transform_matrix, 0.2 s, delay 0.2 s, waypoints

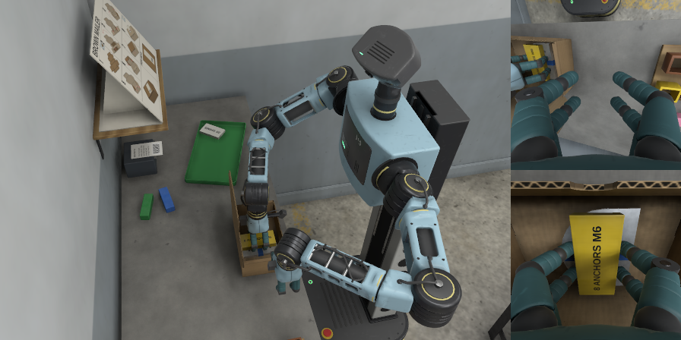R 405 28 28, 0 0 -100, 3 100 0, 47, tips 19 -30 131, 19 33 131, -19 32 131, -19 -30 131. L 381 260 172, 0 -26 -96, 2 96 -26, 40, tips 19 27 131, 19 -28 131, -19 -28 131, -19 28 131. Base. Camera 575 890 1249, -13 -69 -72, -98 20 -1
right matrix: -1.000 0.026 -0.003 0.405 0.026 1.000 0.000 0.028 0.003 0.000 -1.000 0.028; gripper: 0.047; thumb: 0.019 -0.030 0.131; index: 0.019 0.033 0.131; middle: -0.019 0.032 0.131; ring: -0.019 -0.030 0.131
left matrix: -1.000 0.020 -0.001 0.381 0.020 0.965 -0.263 0.260 -0.004 -0.263 -0.965 0.172; gripper: 0.040; thumb: 0.019 0.027 0.131; index: 0.019 -0.028 0.131; middle: -0.019 -0.028 0.131; ring: -0.019 0.028 0.131
base: 0.000 0.000 0.000

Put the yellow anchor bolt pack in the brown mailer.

right matrix: -0.999 0.033 0.003 0.405 0.033 0.999 0.000 0.027 -0.003 0.000 -1.000 0.032; gripper: 0.052; thumb: 0.019 -0.034 0.131; index: 0.019 0.036 0.131; middle: -0.019 0.036 0.131; ring: -0.019 -0.034 0.131
left matrix: -1.000 0.019 -0.005 0.381 0.020 0.966 -0.258 0.260 0.000 -0.258 -0.966 0.172; thumb: 0.019 0.027 0.130; ring: -0.019 0.027 0.131
base: -0.001 0.000 0.000
